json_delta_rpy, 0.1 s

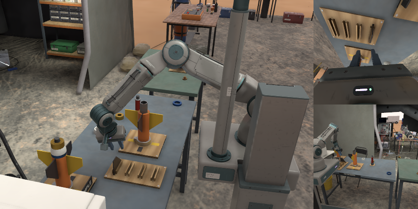R 15 564 908, 42 -11 -90, -11 98 -17, 32. Base. Camera -1035 263 1685, 88 11 -47, 14 -99 3

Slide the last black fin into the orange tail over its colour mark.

{"arm": {"position": {"x": -3.9, "y": 3.8, "z": -10.1}, "rotation": {"roll": 2.4, "pitch": -1.9, "yaw": -3.1}}}
